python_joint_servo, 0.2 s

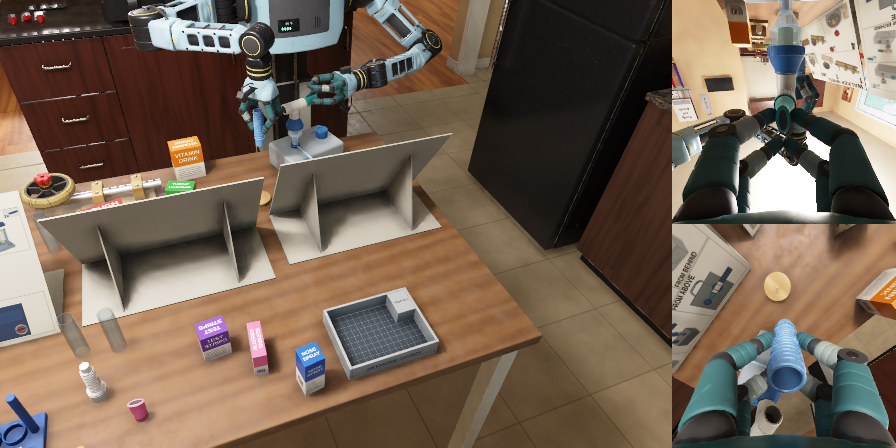R joints 94 57 -88 106 -87 95 8, 465 -238 1062, 0 0 -100, -75 -66 0, 18, tips 19 -16 131, 19 19 130, -19 3 129, -19 -7 129. L joints 34 45 -61 122 -59 15 19, 396 -67 1088, 19 -98 0, 98 19 2, 11, tips 19 13 130, 19 -14 131, -19 -8 130, -19 7 130. Torso joints 756. Base. Camera 1576 -543 1731, -68 32 -66, 40 91 3
right.servo_j([1.642, 0.990, -1.537, 1.853, -1.514, 1.651, 0.147])
right.gripper.move(0.018)
right.move_thumb(0.019, -0.016, 0.131)
right.move_index(0.019, 0.019, 0.130)
right.move_middle(-0.019, 0.003, 0.129)
right.move_ring(-0.019, -0.007, 0.129)
left.servo_j([0.593, 0.792, -1.066, 2.124, -1.025, 0.270, 0.332])
left.gripper.move(0.011)
left.move_thumb(0.019, 0.013, 0.130)
left.move_index(0.019, -0.014, 0.131)
left.move_middle(-0.019, -0.008, 0.130)
left.move_ring(-0.019, 0.007, 0.130)
torso.move(0.756)
base.move(0.000, 0.000, 0.000)

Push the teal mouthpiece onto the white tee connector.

right.gripper.move(0.003)
right.move_thumb(0.019, -0.001, 0.125)
right.move_index(0.019, -0.006, 0.119)
right.move_middle(-0.019, -0.016, 0.117)
right.move_ring(-0.019, 0.013, 0.118)
left.servo_j([0.592, 0.790, -1.066, 2.123, -1.025, 0.271, 0.331])
left.gripper.move(0.031)
left.move_thumb(0.019, 0.025, 0.130)
left.move_index(0.019, -0.025, 0.131)
left.move_middle(-0.019, -0.022, 0.130)
left.move_ring(-0.019, 0.021, 0.130)
